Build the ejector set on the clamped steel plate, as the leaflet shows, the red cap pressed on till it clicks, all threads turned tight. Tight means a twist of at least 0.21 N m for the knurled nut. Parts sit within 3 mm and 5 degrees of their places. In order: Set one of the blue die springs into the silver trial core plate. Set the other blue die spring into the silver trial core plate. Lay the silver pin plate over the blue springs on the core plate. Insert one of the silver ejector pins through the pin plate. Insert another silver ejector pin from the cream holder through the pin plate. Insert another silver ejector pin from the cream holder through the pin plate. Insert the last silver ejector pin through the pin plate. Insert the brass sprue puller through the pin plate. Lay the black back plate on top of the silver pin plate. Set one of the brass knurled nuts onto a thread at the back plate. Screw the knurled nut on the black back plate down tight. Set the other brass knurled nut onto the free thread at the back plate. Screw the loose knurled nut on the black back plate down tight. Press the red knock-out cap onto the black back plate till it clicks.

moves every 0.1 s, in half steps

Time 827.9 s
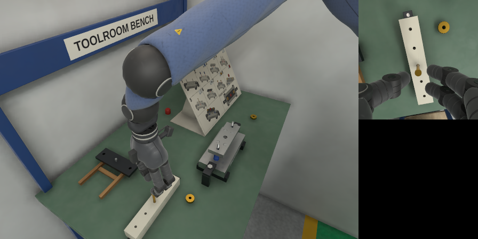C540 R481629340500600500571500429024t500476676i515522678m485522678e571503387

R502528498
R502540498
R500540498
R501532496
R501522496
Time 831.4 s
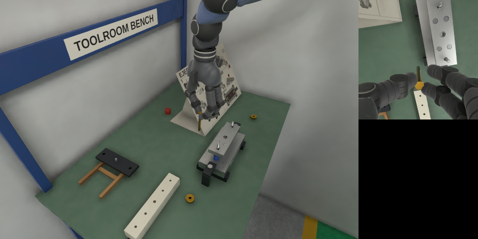C540 R519604392500600499571500429009t500488675i515522678m485515677e623491406

R536508549e533512516
R521520525
R507514508
hold
R501498496
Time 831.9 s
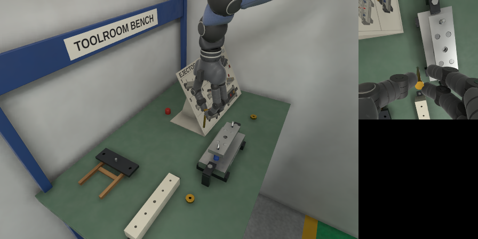C540 R523607398500600500571500429009t500488675i515522678m485515677e628493408

hold
hold
hold
R518496494
R538496488
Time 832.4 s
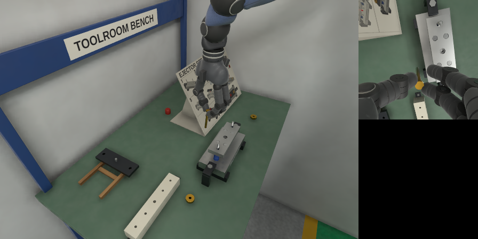C540 R525607398500600500571500429009t500488675i515522678m485515677e630494409

R561496485498500500500
R573498483497500497500
R567508486497500497500e552514514
R548520488497500497500e536516512
R526524492e518516510
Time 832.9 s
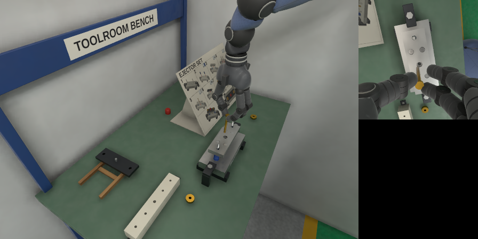C540 R541611395501600497571497429009t500488675i515522678m485515677e644496412

R510522494
R503518497
R501516496
R501510496
hold
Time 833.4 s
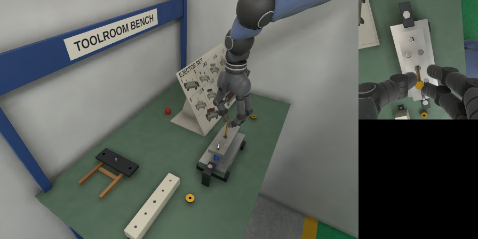C540 R542616395502600497571497429009t500488675i515522678m485515677e644499413

hold
hold
hold
R500500498
R500504498
R499506496
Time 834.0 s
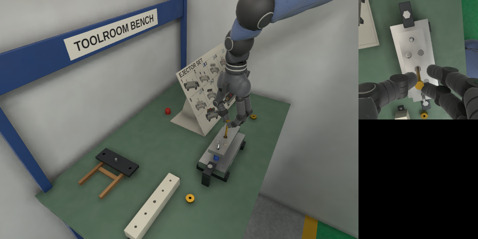C540 R542617395502600497571497429009t500488675i515522678m485515677e644500414

R499506496
hold
hold
hold
R500514498
R500530498
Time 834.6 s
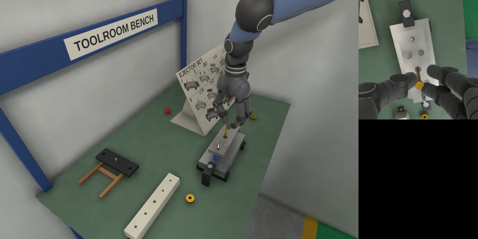C540 R542619395502600497571497429009t500488675i515522678m485515677e643501414

R501538496
R501536496e494518511
R503528497
R501518496
R501512496
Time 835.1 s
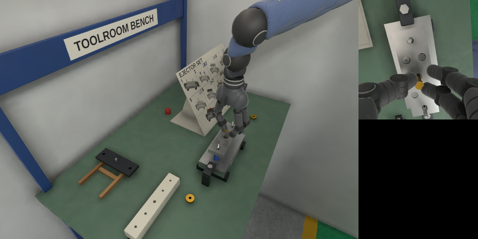C540 R542628395502600497571497429009t500488675i515522678m485515677e641505417

R500510498
R500506498
hold
hold
hold
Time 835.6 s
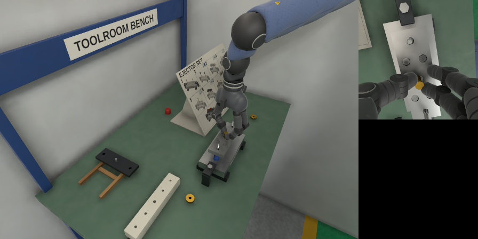C540 R542630395502600497571497429009t500488675i515522678m485515677e640506417

Rt500505498m500493497
Rt500502499m500497499
Rt500499500m500501500
R501494496t500498500i500502500m500502500
R499476496t500497500i500504500m500503500
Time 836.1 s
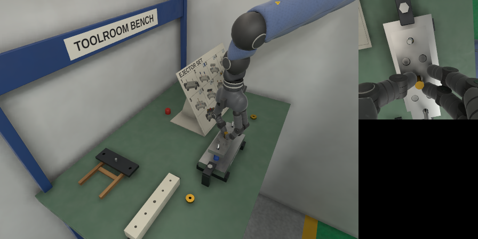C540 R542630395502600497571497429012t500486676i515523678m485517677e641506417

R495456497500502500500t500496500i500505500m500503500
R467448493503508503500t500487501i500509500m500510501e488476487
R437454488507516508500t500479501i500516500m500518501e465476484
R416472483513524517500t500474501i500521500m500524501e461490489
R406490481518530529500t500481500i500515500m500517500e468504497
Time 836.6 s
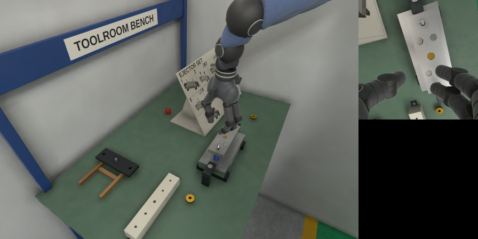C540 R529619393495600503562505422050t500465677i515539678m485534678e635500413

R412500483518532537500i500506500m500510500e476514505
R416504481518532541500t500496500i500499500e480518508
R416506481515532544500i500498500e475526511
R412508481509532545500e469530512
R407508484499534541500
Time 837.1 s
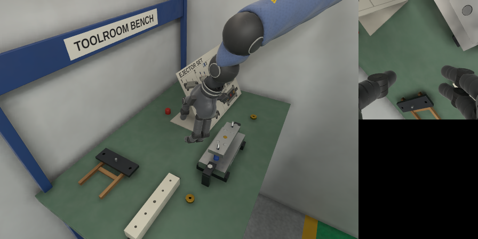C540 R504621389464590522527533410068t500454677i515545678m485544678e625504414

R403508483493536533500
R399506484483536521500
R397506483475536509500e417524486
R399506486470536495500e403518475
R403504487469536483500
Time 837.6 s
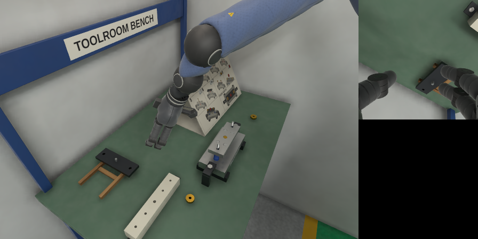C540 R476623386460589520490518402068t500454677i515545678m485544678e602509410

R406504488471534475500
R410508488474532472500
R415512487477528472500e368544438
R423516487481526473500e370550430
R427522488487524477500
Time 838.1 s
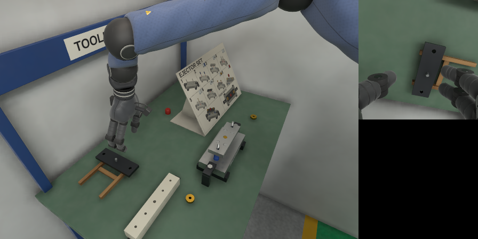C540 R452627383489599504463500407068t500454677i515544678m485544678e567518394

R423534487492524482500
R435544488497520487500
R463546492499512494500
R486532497
R500512500
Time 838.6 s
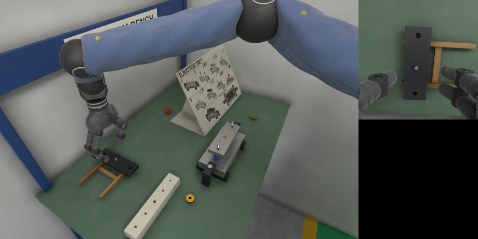C540 R438638380501600499450499414068t500454677i515544678m485544678e547530379

R502500498
hold
hold
hold
R500518498502500500500
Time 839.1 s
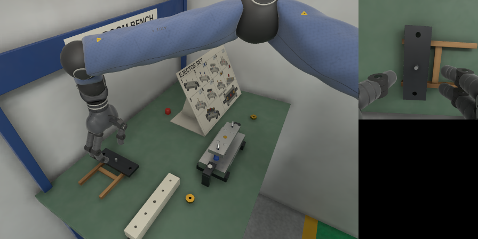C540 R438638380500600499450500413068t500454677i515544678m485544678e547530379

R504542499
R504560499502500500500
R504562499504500501500
R503552497e486532497
R501532496
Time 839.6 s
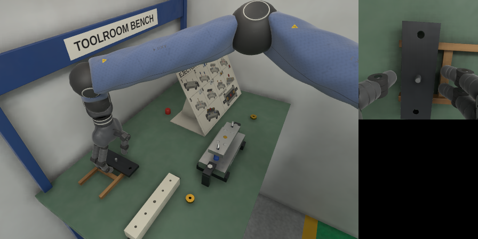C540 R439653381500600502450501414068t500454677i515544678m485544678e545538381

R501514494
hold
hold
Rt500505500i500495500m500495500
hold
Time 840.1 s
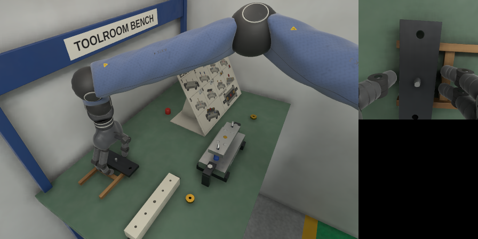C540 R439655381500600501450501414066t500455677i515544678m485543678e545539381

Rt500505500m500495500
Rt500505500i500495500m500495500
Rt500505500i500495500m500495500
Rt500500499i500495500m500495500
Rt500499500i500495500m500499500
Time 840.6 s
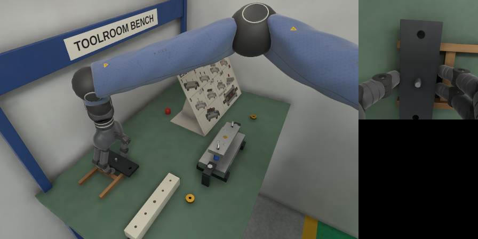C540 R439656381500600501450501414054t500461677i515538678m485537678e545540381

Ri500495500
Ri500495500
Rt500506499i500496499m500495499
Rt500519495i500487497m500486497
Rt500530491i500478494m500478494
R502490498t500532489i500475492m500476493
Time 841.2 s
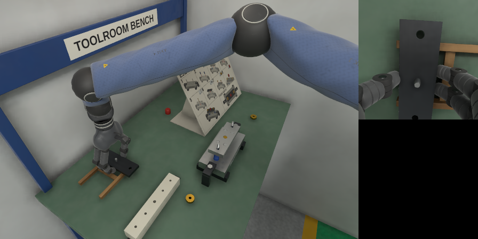C540 R439656381500600501450501414050t500462676i515535678m485535678e545540381

R500476498t500533489i500474492m500474493
R506458499500496500500m500474492
R520440500500492500500
R543430508500482500500
R568432515500472500500
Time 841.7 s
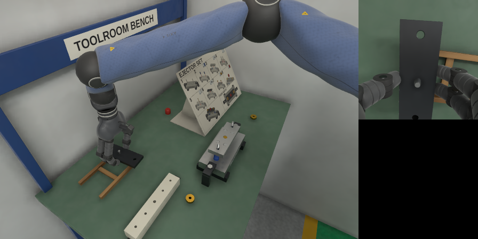C540 R446644382499600502459501409050t500463676i515535678m485535678e551532385

R584442519500464500500e568446544
R590452520500458500500e571448542
R590458520498454498500e571456540
R586462519498454498500e570462536
R582464518498454498500e569464532
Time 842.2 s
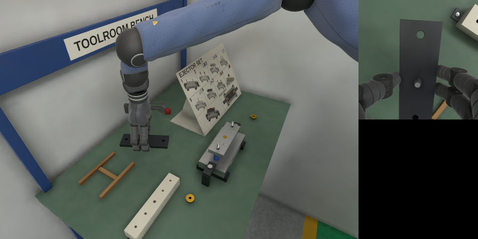C540 R470634388499600501499501400050t500463676i515535678m485535678e573517398

R580466518498454498500e568464527
R579464515498456500500e567464523
R579466515498456500500e567468521
R580464518500454498500e567470519
R580464518500454498500e566472517
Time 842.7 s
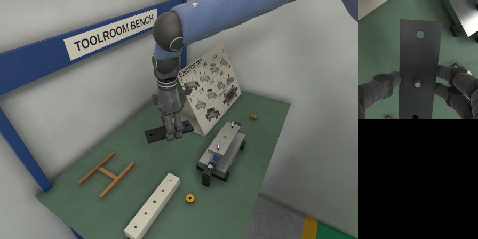C540 R492626394499600501542501409050t500463676i515535678m485535678e595507405

R580464516498456498500e568472515
R582464516498456498500e573472512
R586464519500456500500e577472511
R590464520500456500500e583476512
R592468520500460498500e585500523
